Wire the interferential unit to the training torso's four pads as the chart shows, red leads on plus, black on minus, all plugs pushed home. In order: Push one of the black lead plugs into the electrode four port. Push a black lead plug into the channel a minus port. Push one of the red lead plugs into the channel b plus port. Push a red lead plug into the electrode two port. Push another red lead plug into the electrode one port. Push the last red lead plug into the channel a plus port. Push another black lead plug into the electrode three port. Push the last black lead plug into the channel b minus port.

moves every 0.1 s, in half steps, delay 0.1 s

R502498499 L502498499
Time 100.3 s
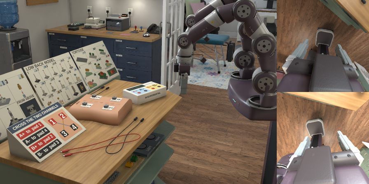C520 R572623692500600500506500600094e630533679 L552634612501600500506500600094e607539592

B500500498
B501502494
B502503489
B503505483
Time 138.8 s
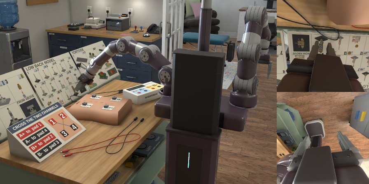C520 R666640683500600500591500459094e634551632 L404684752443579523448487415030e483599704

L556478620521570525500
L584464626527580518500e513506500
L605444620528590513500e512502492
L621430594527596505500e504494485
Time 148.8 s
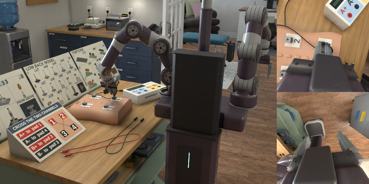C520 R666641683500600500591500459094e634550632 L465674708518581556595500468012e494571668

L500504500497500499500
hold
hold
L502510499
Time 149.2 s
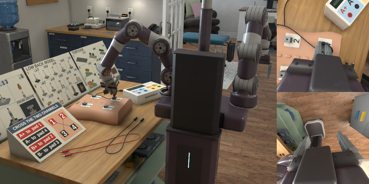C520 R666641683500600500591500459094e634550632 L465675708519581556595500468012e494572668

L500518500
L500522500
L501524502
hold
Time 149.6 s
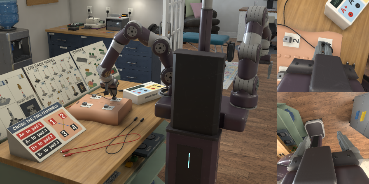C520 R667641682500600500591500459094e634550632 L464676708519580556595500469012e493573668

hold
hold
L503506501
L503498501
L502496499
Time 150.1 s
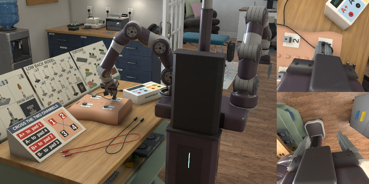C520 R666641682500600500591500459094e634551632 L464676708518580556595500469012e493573668

hold
L502496499
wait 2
L502498499
L502500499500500500518
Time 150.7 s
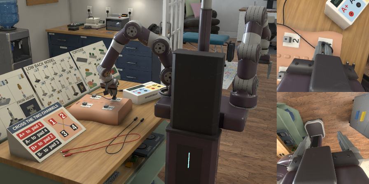C520 R666640683500600500591500460094e634551632 L464676708519581555595500469012e493572669

hold
hold
hold
L501498497
L498488481
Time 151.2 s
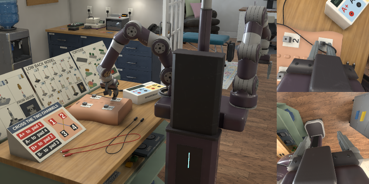C520 R666640683500600500591500459094e634551632 L464677708519581555595499469030e493572669

L491478464498500501500
L487472451495500503500
L487468446491500504500
L489472454488500503500
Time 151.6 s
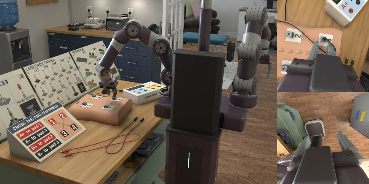C520 R666640683500600500591500459094e634551632 L462673702518582554595500469030e495570665

L494480470490500503500
L497488484
hold
L501498497
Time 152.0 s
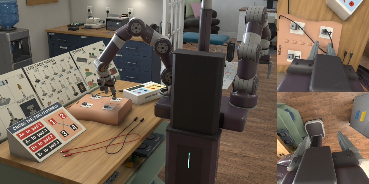C520 R666641683500600500591500459094e634551632 L460669695516586549595500469030e498567663

hold
hold
hold
hold
L498492487487500504500
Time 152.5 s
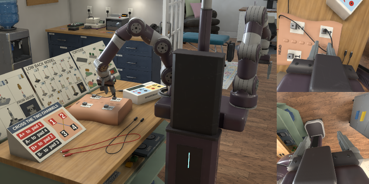C520 R666641683500600500591500460094e634551632 L460669695516586549595500469030e497567663

L494480474475500508500
L491458464471500510500
L490438465473502509500
L489424487486516509500
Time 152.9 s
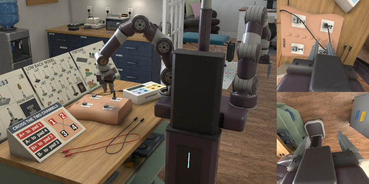C520 R666641683500600500591500459094e634551632 L458663689511593534595500469030e502563664

L491424513500532509500
L493448537508544512500
L497478548512552512500
L499494552514554511500
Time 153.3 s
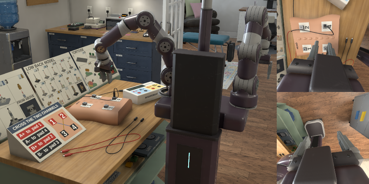C520 R666641682500600500591500460094e634551632 L456650693511594532585508447030e509559665

L500500551515554513500
L500504551516552514500
L502508550516552514500
L502510550517552516500
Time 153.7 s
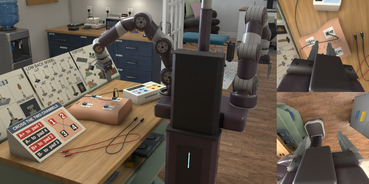C520 R666641683500600500591500460094e634551632 L456651704516592536556521420030e505561669

L502514550517552516500
L502514550517550516500
L505514551517550516500
L505516551519550517500
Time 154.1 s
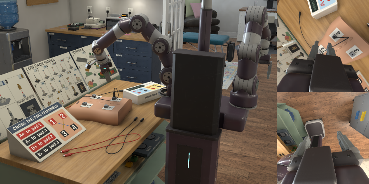C520 R666641683500600500591500459094e634551632 L456654715520590540520536409030e501564673

L504516549519550517500
L504516549520550519500
L504518549520550519500
L504520549521548516500
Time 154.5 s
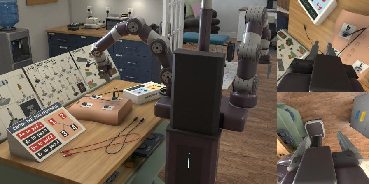C520 R666641683500600500591500459094e634551632 L457658725525587543480548415030e497569678

L504520549521548516500
L507520550522548518500
L507520550523548520500
L506520548523548520500
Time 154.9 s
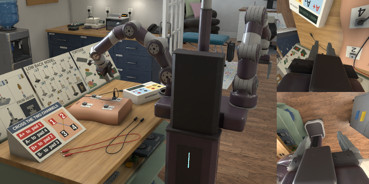C520 R666641683500600500591500459094e634551632 L458662736531583546446555436030e492575683

L506522548523548520500
L506522548525546519500
L506522548525546519500
L506524548527546518500
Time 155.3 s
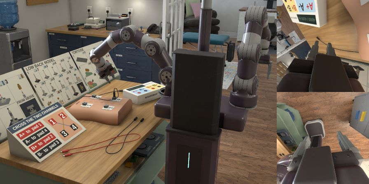C520 R666641683500600500591500460094e634551632 L459667747536580548422554470030e489581689

L508524547527546518500
L508526547528546520500
L508526547528546520500
L508526547528544520500
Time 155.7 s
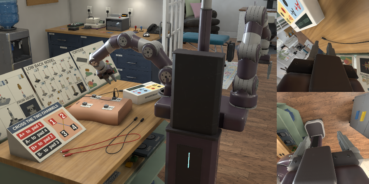C520 R666641683500600500591500459094e634551632 L461673757543576549411545509030e485591696

L506526548529544519500
L506528548531544518500
L506530548531544518500
L506532548531544518500
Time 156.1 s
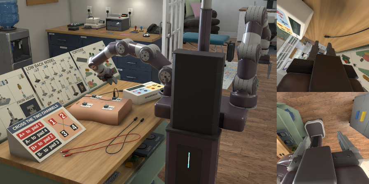C520 R666641683500600500591500459094e634551632 L462679767550572549416527546030e482602702

L506534548531542518500
L506532544528534516500
L506530539522528514500
L504524527515516508500
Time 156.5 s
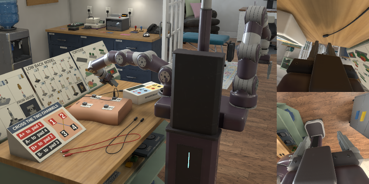C520 R666641683500600500591500460094e634551632 L463686777556568548431506572030e480619708

L505516515508508503500
L503506505
hold
hold
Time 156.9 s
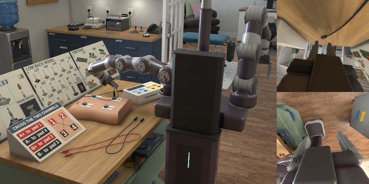C520 R666641683500600500591500459094e634551632 L463690780557567547436501577030e480629711

hold
L512504510500496500508
L524510522500492500500
L533520531501488502500
L536526533503486501500
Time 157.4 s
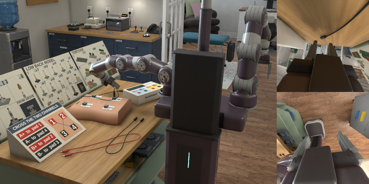C520 R666641683500600500591500459094e634551632 L466691783556567549433501575038e482627712

L532530529502488499500
L524528522500492500500
L515522513
L509516505501498502500
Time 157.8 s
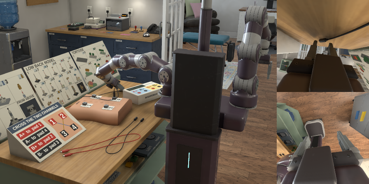C520 R666641683500600500591500460094e634551632 L472697789551567554428500569038e485626715

L504508500
L502502499
L501502497
hold
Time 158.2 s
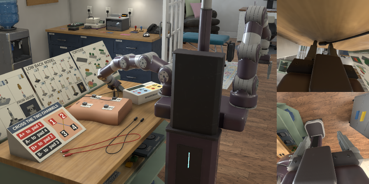C520 R666641683500600500591500460094e634551632 L473700790551567554427500568038e486628715

L502502499500500500462
hold
hold
hold
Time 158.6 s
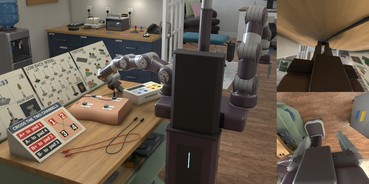C520 R666641682500600500591500459094e634551632 L473700790551567554427500568013e486628715

L500502500
hold
hold
L503472496
L509442491497496499500
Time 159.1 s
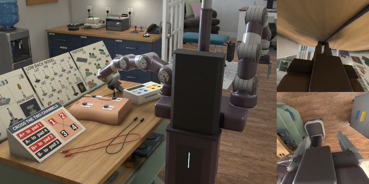C520 R666641683500600500591500459094e634551632 L473700790551567554427500568012e486628715

L523418478486490489500
L533412464474482479500
L536424460466476472500
L534446461461474470500
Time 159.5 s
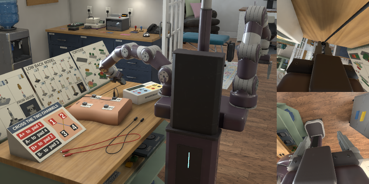C520 R666641683500600500591500459094e634551632 L478684785551568552421515559012e489610713

L532462465459474471500
L531468467459472471500
L531472467460470473500
L533476466458470474500
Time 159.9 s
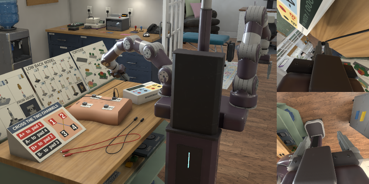C520 R666641683500600500591500460094e634551632 L484676778556571543417546533012e492599711

L531480467456470474500
L529482468457470476500
L529484468456470479500
L529486468457470481500
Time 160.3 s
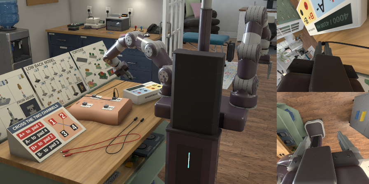C520 R666641683500600500591500459094e634551632 L490673772560573533424564497012e494593710

L528486466455468482500
L528488466456468483500
L529490468456470483500
L529492468455470486500
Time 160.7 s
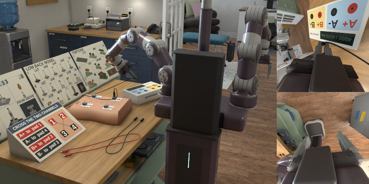C520 R666641683500600500591500459094e634551632 L496670765562574524438566458012e497588709

L529492468456468488500
L530492465455468489500
L528494466455468489500
L528496466454468491500
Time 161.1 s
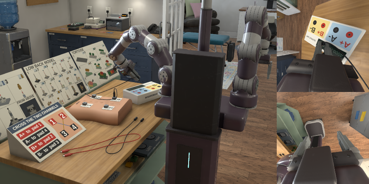C520 R666641683500600500591500459094e634551632 L502669758564575514457551425012e500584708

L530496465454468493500
L530496465454470493500
L530498465453468494500
L528500466456470497500
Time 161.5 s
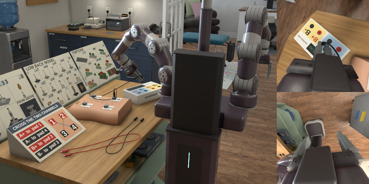C520 R666641683500600500591500460094e634551632 L508669751566575503480522405012e503581707

L524504473468478498500
L517504481479486499500
L510504488489494501500
L505504493496498500500
